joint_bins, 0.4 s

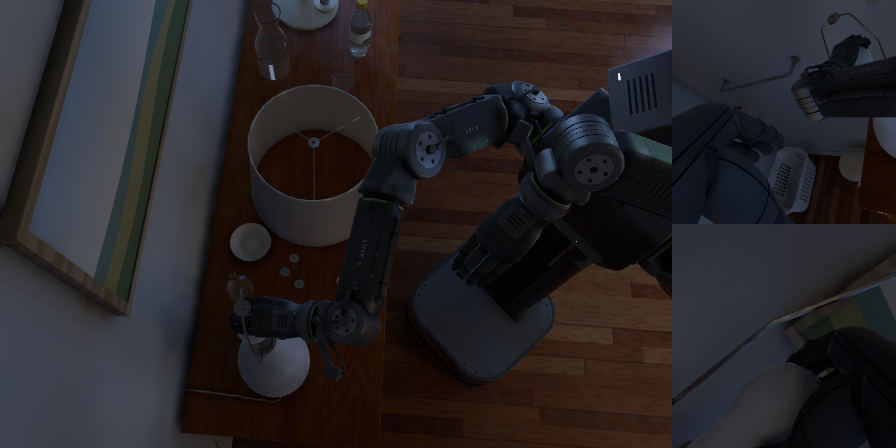R joints 119 11 -130 61 66 -81 86, 711 -218 525, 21 -43 -88, 69 -57 44, 56, tips 13 7 105, 18 76 105, 3 76 105, -10 70 103, -23 71 92. L joints 169 1 -123 72 -40 81 -127, 408 -45 761, 0 0 -100, -100 0 0, 81, tips 13 10 103, 18 -89 104, 3 -89 105, -11 -90 102, -24 -88 86. Torso joints 945. Camera 743 23 1554, -24 -27 -93, -76 65 1

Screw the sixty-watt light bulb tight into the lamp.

131 107 96 106 162 132 131 187 127 116 129 128 137 128 128 133 129 128 130 128 128 130 128 128 128 128 129 128 128 128 255 128 128 128 128 128 128 128 128 128 128 128 128 128 128 128 128
